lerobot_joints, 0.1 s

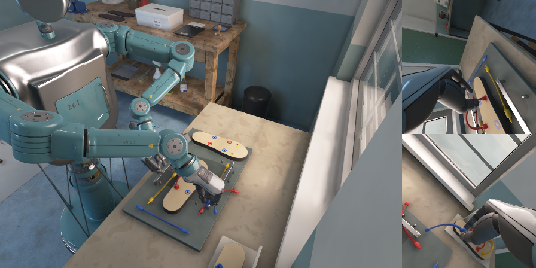R joints 104 14 -112 61 74 -49 56, 686 -97 195, 0 1 -100, 100 6 0, 2, tips 14 33 125, 16 56 126, 7 45 63. L joints 91 22 -113 119 18 -61 39, 457 2 119, 55 19 -81, -31 95 1, 9, tips 15 -30 124, 15 -64 125, 7 -44 74. Torso joints 294. Base. Camera 841 -498 817, -32 68 -65, 89 45 3
{"right_j1.pos": 103.9, "right_j2.pos": 14.1, "right_j3.pos": -111.9, "right_j4.pos": 61.4, "right_j5.pos": 74.4, "right_j6.pos": -49.4, "right_j7.pos": 56.0, "right_grip.pos": 3, "right_thumb_x.pos": 14.3, "right_thumb_y.pos": 33.0, "right_thumb_z.pos": 125.0, "right_index_x.pos": 16.1, "right_index_y.pos": 55.5, "right_index_z.pos": 125.7, "right_middle_x.pos": 6.6, "right_middle_y.pos": 45.4, "right_middle_z.pos": 62.9, "left_j1.pos": 90.7, "left_j2.pos": 22.1, "left_j3.pos": -112.7, "left_j4.pos": 119.1, "left_j5.pos": 18.5, "left_j6.pos": -61.0, "left_j7.pos": 39.4, "left_grip.pos": 10, "left_thumb_x.pos": 15.1, "left_thumb_y.pos": -29.8, "left_thumb_z.pos": 124.2, "left_index_x.pos": 15.4, "left_index_y.pos": -64.1, "left_index_z.pos": 125.1, "left_middle_x.pos": 6.7, "left_middle_y.pos": -44.1, "left_middle_z.pos": 73.9, "t1.pos": 293.7, "forward.pos": 0.0, "left.pos": 0.0, "turn_left.pos": 0.0}

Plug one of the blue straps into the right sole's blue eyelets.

{"right_j1.pos": 108.3, "right_j2.pos": 14.6, "right_j3.pos": -108.8, "right_j4.pos": 62.7, "right_j5.pos": 78.0, "right_j6.pos": -53.9, "right_j7.pos": 51.9, "right_grip.pos": 0, "right_thumb_x.pos": 15.5, "right_thumb_y.pos": 43.4, "right_thumb_z.pos": 122.0, "right_index_x.pos": 16.9, "right_index_y.pos": 46.6, "right_index_z.pos": 122.5, "right_middle_x.pos": 6.6, "right_middle_y.pos": 45.4, "right_middle_z.pos": 62.6, "left_j1.pos": 90.7, "left_j2.pos": 22.2, "left_j3.pos": -112.7, "left_j4.pos": 119.2, "left_j5.pos": 18.5, "left_j6.pos": -61.0, "left_j7.pos": 39.4, "left_grip.pos": 10, "left_thumb_x.pos": 15.1, "left_thumb_y.pos": -29.3, "left_thumb_z.pos": 124.0, "left_index_x.pos": 15.1, "left_index_y.pos": -64.9, "left_index_z.pos": 125.2, "left_middle_x.pos": 6.6, "left_middle_y.pos": -44.1, "left_middle_z.pos": 74.0, "t1.pos": 293.3, "forward.pos": -0.1, "left.pos": -0.1, "turn_left.pos": 0.0}
